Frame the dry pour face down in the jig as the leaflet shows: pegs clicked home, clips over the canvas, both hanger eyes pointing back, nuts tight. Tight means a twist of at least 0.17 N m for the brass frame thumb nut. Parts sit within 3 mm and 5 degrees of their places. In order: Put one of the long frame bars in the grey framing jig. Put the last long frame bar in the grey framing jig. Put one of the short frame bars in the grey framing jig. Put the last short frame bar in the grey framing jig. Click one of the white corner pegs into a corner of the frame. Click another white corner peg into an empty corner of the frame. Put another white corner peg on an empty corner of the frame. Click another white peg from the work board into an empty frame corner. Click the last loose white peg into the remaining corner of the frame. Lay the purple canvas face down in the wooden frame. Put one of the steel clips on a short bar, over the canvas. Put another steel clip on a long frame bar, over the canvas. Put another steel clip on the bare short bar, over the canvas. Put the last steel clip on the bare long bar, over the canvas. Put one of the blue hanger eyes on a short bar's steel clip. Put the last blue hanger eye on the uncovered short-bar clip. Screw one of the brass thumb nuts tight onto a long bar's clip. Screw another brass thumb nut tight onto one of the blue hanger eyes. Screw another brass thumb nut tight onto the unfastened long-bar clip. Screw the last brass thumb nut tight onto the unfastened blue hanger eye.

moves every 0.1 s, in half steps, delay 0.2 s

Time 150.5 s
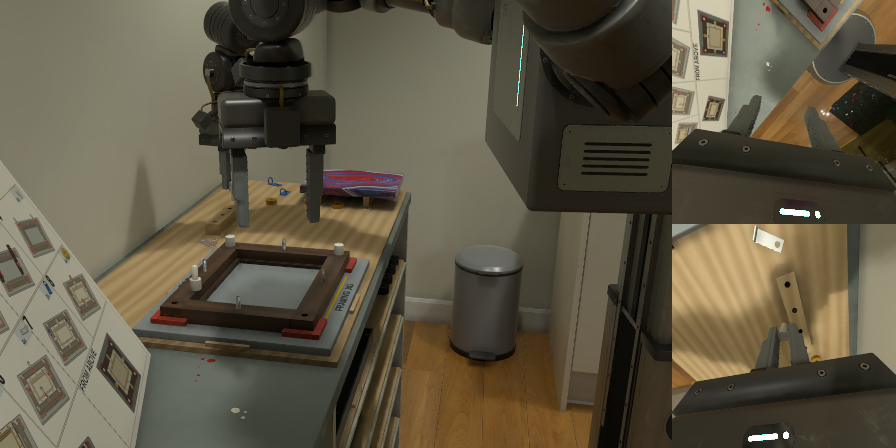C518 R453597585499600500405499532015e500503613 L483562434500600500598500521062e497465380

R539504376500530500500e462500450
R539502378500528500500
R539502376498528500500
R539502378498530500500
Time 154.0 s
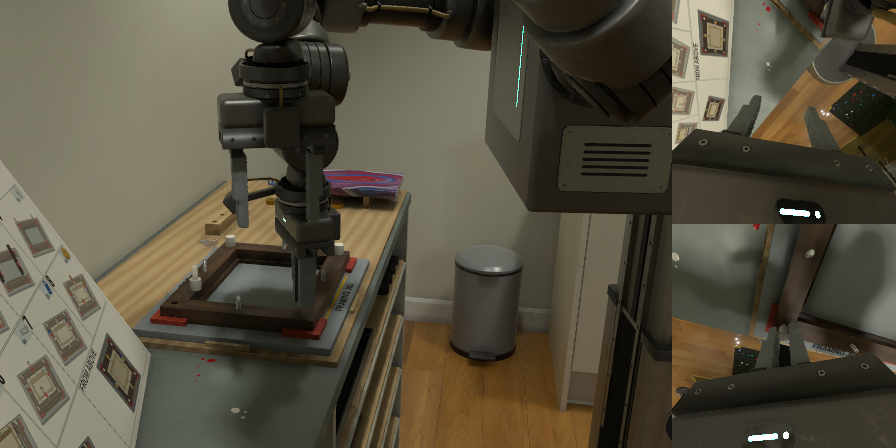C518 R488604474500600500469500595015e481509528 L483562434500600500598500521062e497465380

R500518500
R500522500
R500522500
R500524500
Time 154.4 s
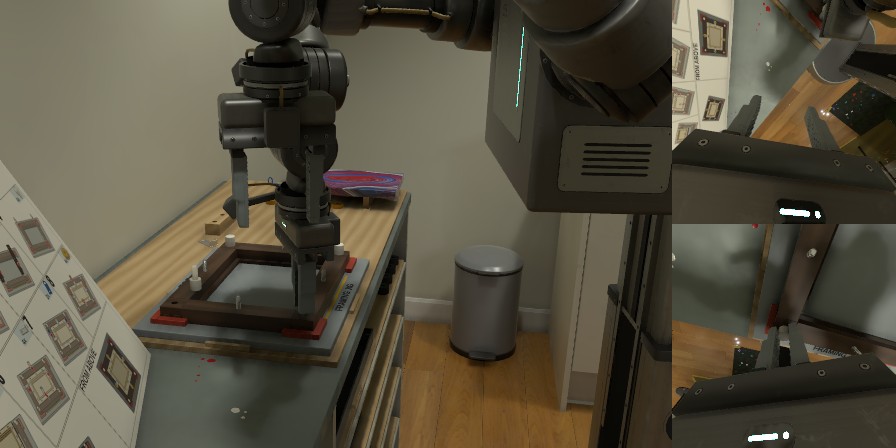C518 R488606474500600501469500595015e481510528 L483562434500600500598500521062e497465380

R500520500
hold
hold
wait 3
R500512500
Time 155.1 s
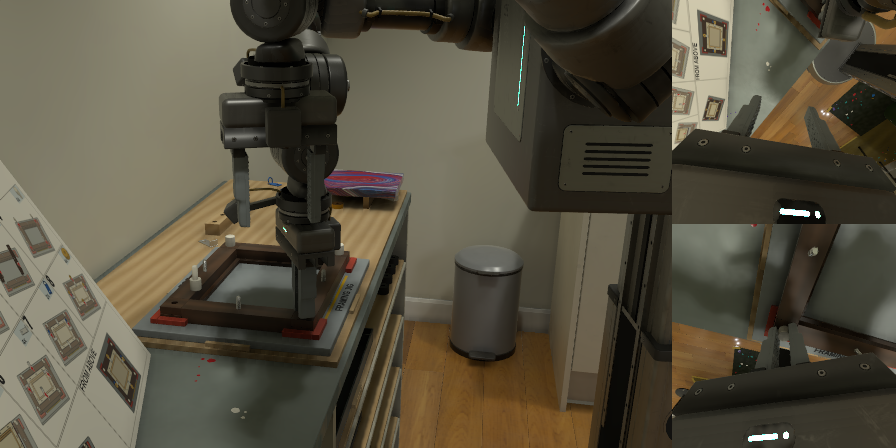C518 R488607474500600500469500595015e481511528 L483562434500600500598500521062e497465380

R500508500
R500500500
R500494500
R500492500
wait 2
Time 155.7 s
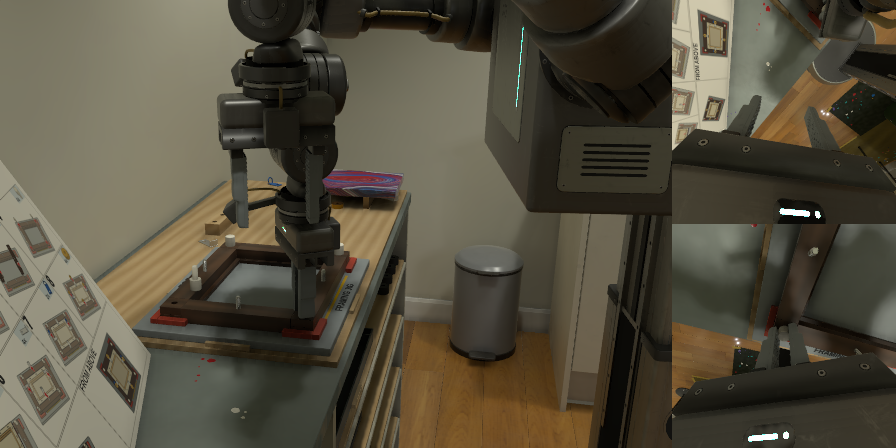C518 R488607474500600500469500595015e481511528 L483562434500600500598500521062e497465380

hold
hold
hold
hold
hold
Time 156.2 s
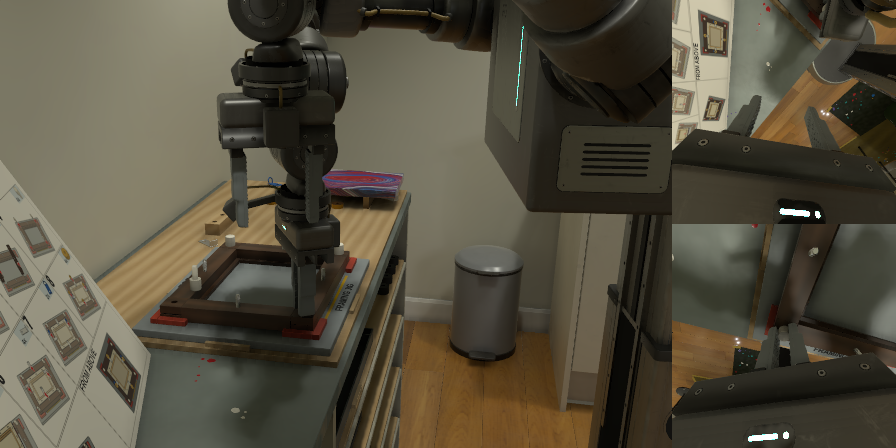C518 R488606474500600500469500595015e481511528 L483562434500600500598500521062e497465380

R502500500
R502502500
R500504500
R500506500500500500512
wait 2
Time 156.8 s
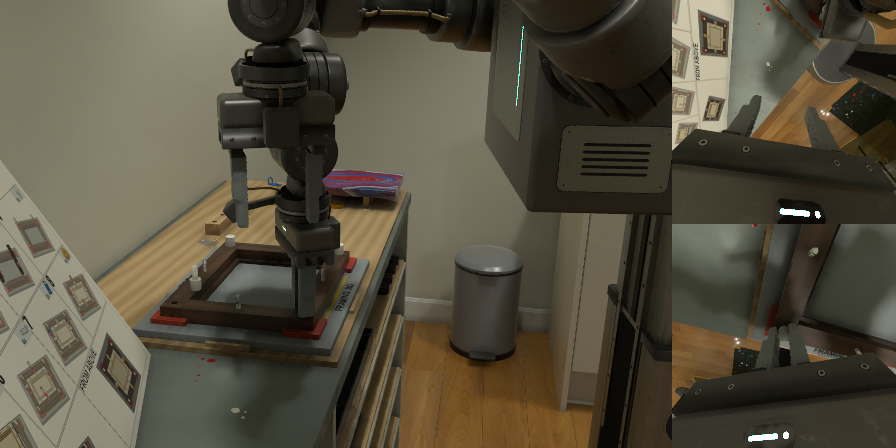C518 R488607474500600500469500595015e481511528 L483562434500600500598500521062e497465380

hold
hold
hold
R500482502
R496466504498500502504
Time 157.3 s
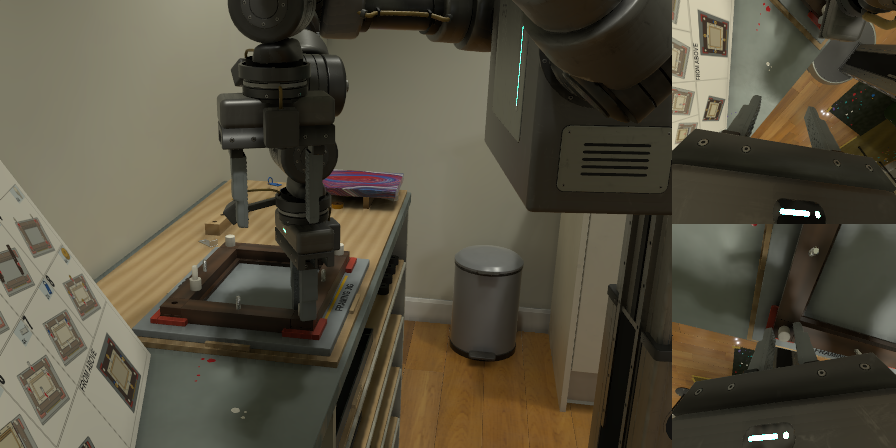C518 R488607474500600500469500595027e481511528 L483562434500600500598500521062e497465380

R484452510496500510500
R468448518494502518500
R444460532492500532500
R420478543488500544500
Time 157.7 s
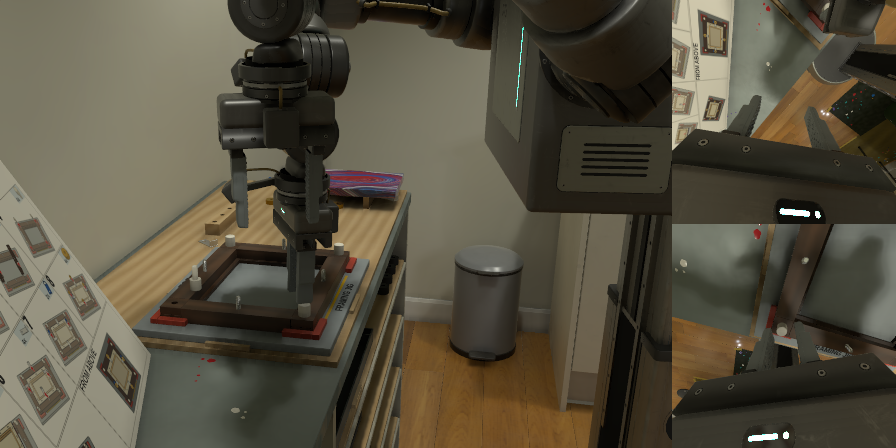C518 R486600475496600498469500595031e481507530 L483562434500600500598500521062e497465380

R400494553484500554500e494488564
R390504559480500560500
R392506559480500560500
R404504555482500556500
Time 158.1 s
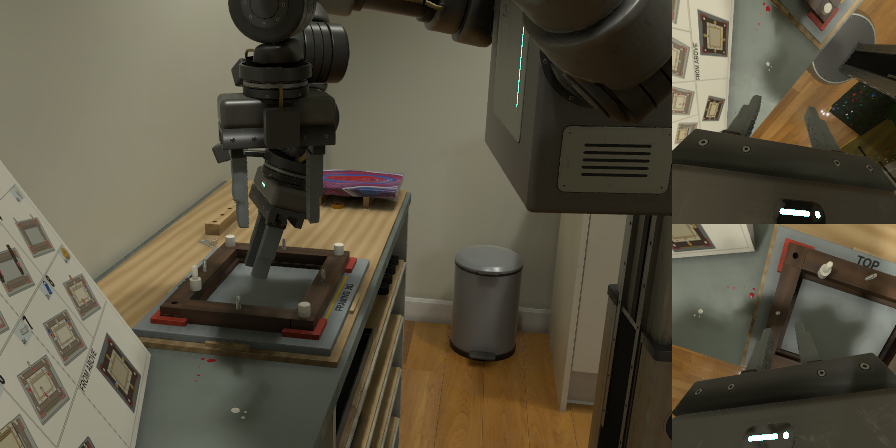C518 R468596484464593489469500595031e480501541 L483562434500600500598500521062e497465380

R428502543488500544500
R456502528492500528500
R478502514496500516500
hold
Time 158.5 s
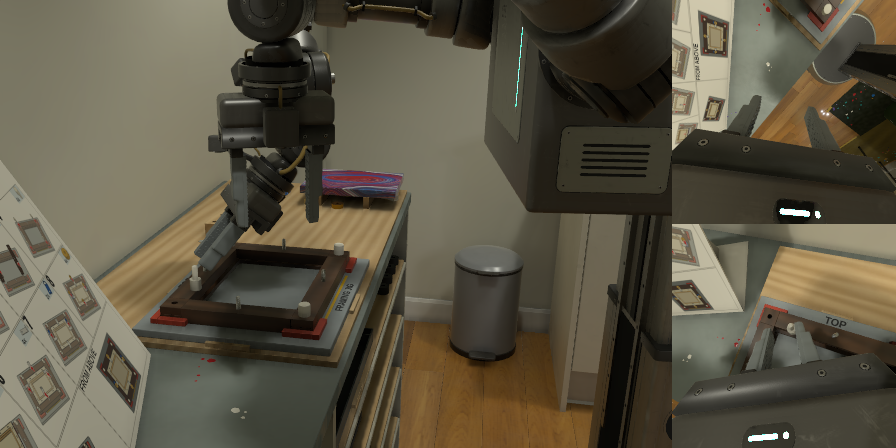C518 R450596494435573479469500595031e478509558 L483562434500600500598500521062e497465380

hold
hold
R500500500
hold
hold
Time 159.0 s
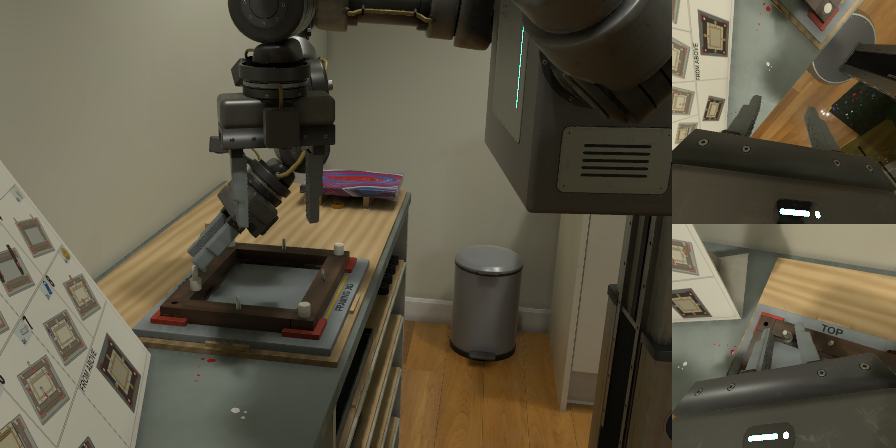C518 R449597495432570478469500595031e478510559 L483562434500600500598500521062e497465380

R500500498
hold
R500500498
hold
hold
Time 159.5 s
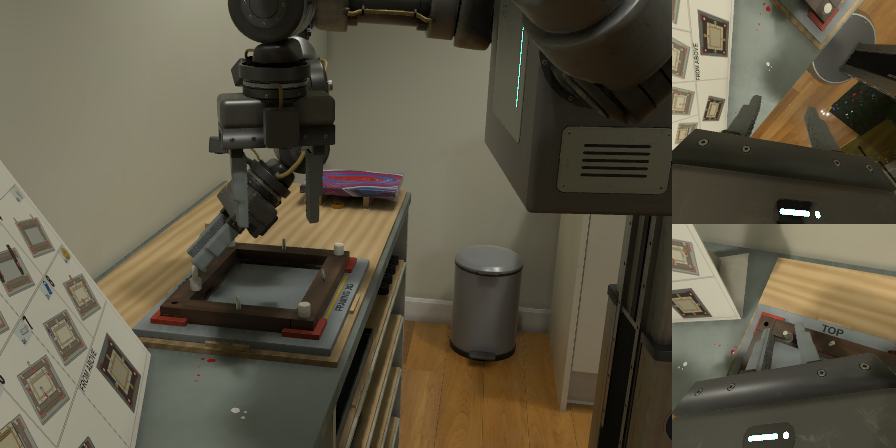C518 R449597494432570478469500595031e478510559 L483562434500600500598500521062e497465380

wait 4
R500518502
R502536504e500522500
R502542504e500528500
R502536502
R502522500
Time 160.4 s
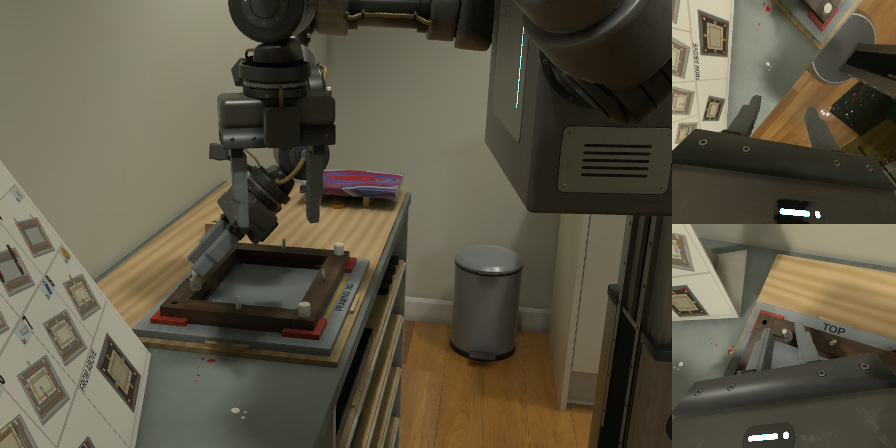C518 R449600495433570478469500595031e478513559 L483562434500600500598500521062e497465380

hold
R500500500
R500500500500500500470
hold
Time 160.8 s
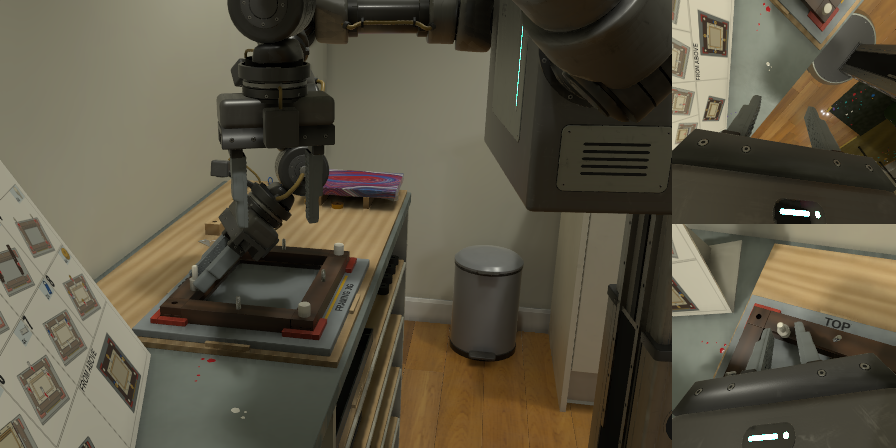C518 R449605495432570478469500595031e478517559 L483562434500600500598500521062e497465380

hold
hold
hold
hold
